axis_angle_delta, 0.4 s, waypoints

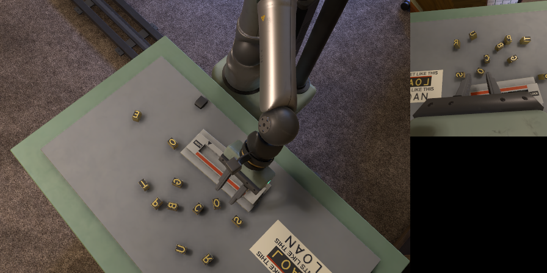R 442 291 944, 57 1 -82, 2 -100 0, 34. Base. Camera 602 386 1747, -25 -27 -93, -73 69 0

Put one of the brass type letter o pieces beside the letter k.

position: 2.0 -0.2 -1.7; rotation: 0.00 -0.01 -1.00 26.8
